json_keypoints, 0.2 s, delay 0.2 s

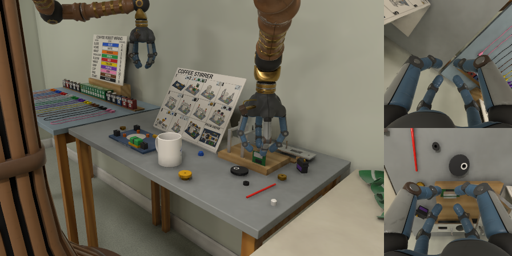R 532 -479 83, 0 0 -100, 71 71 0, 47, tips 0 -34 179, 34 0 179, 0 33 179, -34 0 179. L 637 305 268, 0 0 -100, -100 6 0, 42, tips 0 31 179, 31 0 179, 0 -31 179, -31 0 179. Base. Camera -281 -1000 452, 66 68 -31, 72 -69 1
{"right": {"points": [531.8, -478.6, 203.1, 508.5, -502.4, 83.0, 556.2, -454.7, 83.2], "thumb": [0.0, -33.5, 178.7], "index": [34.1, 0.1, 179.1], "middle": [-0.5, 33.5, 179.3], "ring": [-34.1, -0.3, 179.1]}, "left": {"points": [637.2, 305.4, 387.5, 606.3, 307.0, 267.5, 668.0, 303.6, 267.5], "thumb": [0.0, 30.7, 178.7], "index": [30.7, 0.0, 178.6], "middle": [0.0, -30.6, 178.5], "ring": [-30.7, 0.0, 178.6]}, "base": [0.0, 0.0, 0.000]}

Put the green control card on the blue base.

{"right": {"points": [532.2, -473.9, 179.5, 515.0, -491.4, 59.5, 549.5, -456.3, 59.5], "thumb": [0.0, -24.7, 179.7], "index": [24.4, 0.1, 179.2], "middle": [-0.4, 23.2, 179.3], "ring": [-24.2, -0.3, 179.2]}, "left": {"points": [637.4, 305.3, 387.3, 606.3, 307.0, 267.4, 668.3, 303.6, 267.3], "thumb": [0.0, 31.3, 179.1], "index": [31.2, 0.0, 178.5], "middle": [0.0, -31.2, 178.5], "ring": [-31.2, 0.0, 178.5]}, "base": [0.2, 0.0, 0.000]}
